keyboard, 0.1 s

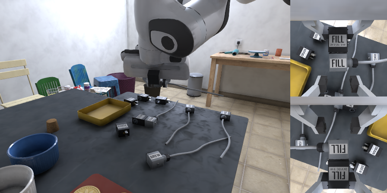R 57 165 660, -7 94 -33, -98 0 21, 30. L 40 163 578, 10 88 47, 98 0 -21, 38. Camera 269, 0 34 94, 100 -1 0

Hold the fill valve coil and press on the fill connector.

R> a4 s1 q3 x10 L> a1 r1 s7
